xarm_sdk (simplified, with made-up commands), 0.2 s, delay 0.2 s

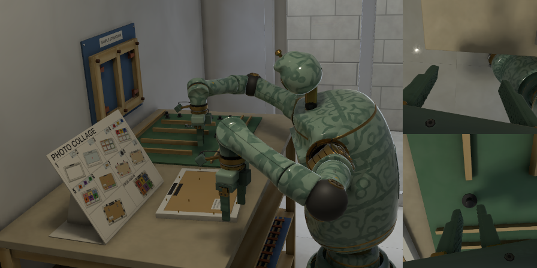R 527 -292 67, 0 0 -100, -8 -100 0, 21. L 401 362 131, 1 0 -100, -42 -91 0, 86. Base. Camera 384 1579 791, 7 -94 -35, -100 -5 -6
right.set_servo_cartesian([527.2, -291.8, 67.3, -179.9, -0.2, -4.4])
right.set_gripper_position(163)
left.set_servo_cartesian([401.1, 362.4, 131.2, -179.8, -0.5, -24.8])
left.set_gripper_position(664)
base.move(0.0, 0.0, 0.0)

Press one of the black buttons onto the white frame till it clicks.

right.set_servo_cartesian([527.7, -291.9, 63.2, -180.1, 0.0, -4.5])
left.set_servo_cartesian([401.2, 362.6, 131.1, -179.8, -0.5, -24.8])
